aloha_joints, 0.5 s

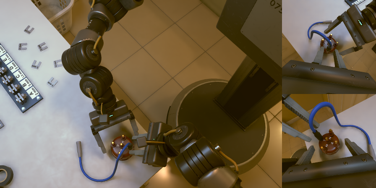R joints 38 37 -39 101 -68 -13 -129, 520 -140 44, 21 68 -71, 96 -29 0, 100. L joints 67 9 -83 105 -60 -44 -68, 497 -92 86, 40 -50 -77, -78 -63 0, 32. Torso joints 737. Camera 593 47 929, -24 -28 -93, -76 65 0
[1.172, 0.160, -1.443, 1.825, -1.050, -0.765, -1.179, 0.29, 0.659, 0.640, -0.688, 1.766, -1.193, -0.222, -2.250, 0.91, 0.737]

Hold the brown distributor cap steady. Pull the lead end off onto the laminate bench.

[1.140, 0.141, -1.462, 1.742, -0.954, -0.761, -1.291, 0.29, 0.649, 0.595, -0.714, 1.713, -1.153, -0.256, -2.290, 0.91, 0.737]
